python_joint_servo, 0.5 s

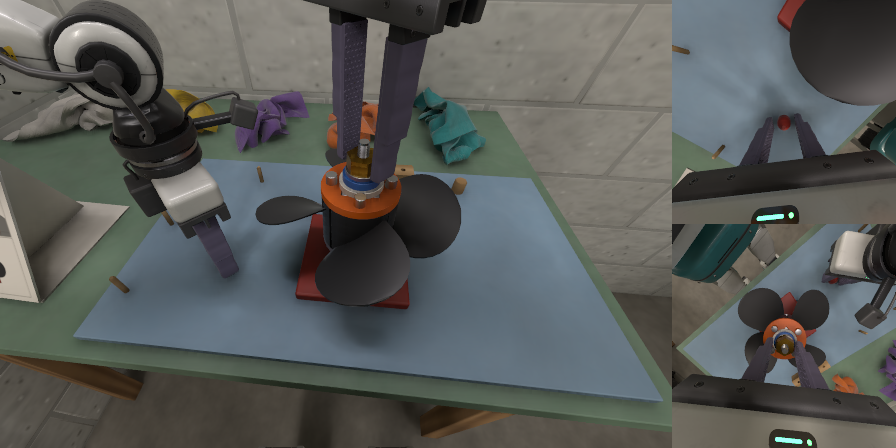R joints 150 9 -122 88 -31 83 108, 386 -29 196, 0 -1 -100, 78 63 0, 40. L joints 128 41 -120 118 -66 75 16, 380 168 27, -1 0 -100, -78 -63 1, 39. Torso joints 267. Base. Head 0 48. Camera 149 0 355, 67 0 -74, 0 -100 0
right.servo_j([2.616, 0.163, -2.125, 1.543, -0.535, 1.452, 1.891])
right.gripper.move(0.040)
left.servo_j([2.232, 0.708, -2.088, 2.062, -1.148, 1.312, 0.276])
left.gripper.move(0.039)
torso.move(0.267)
base.move(0.000, 0.000, 0.000)
head.move(0.000, 0.837)

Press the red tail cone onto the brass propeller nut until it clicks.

right.servo_j([2.615, 0.162, -2.125, 1.542, -0.534, 1.452, 1.890])
left.servo_j([2.231, 0.709, -2.089, 2.064, -1.151, 1.309, 0.278])
left.gripper.move(0.000)
head.move(-0.001, 0.836)
